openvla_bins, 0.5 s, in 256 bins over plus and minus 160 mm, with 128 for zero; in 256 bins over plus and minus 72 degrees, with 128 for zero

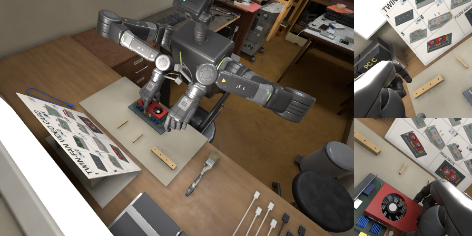R -124 -54 853, -7 61 79, -66 57 -49, 38, tips 13 8 124, 13 77 125, 7 45 62, -10 43 56, -22 42 51. L -2 22 667, -8 58 81, 66 -57 48, 42, tips 15 -8 118, 15 -86 119, 7 -43 74, -10 -40 66, -21 -39 60. Base. Camera 1531, 9 -58 -81

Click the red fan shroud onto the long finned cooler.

128 130 132 128 128 128 62 128 128 128 128 128 128 128 128 128 128 128 128 128 128 128 128 128 128 128 128 128 112 128 128 128 128 128 128 128 128 128 128 128 128 128 128 128 128 128 128
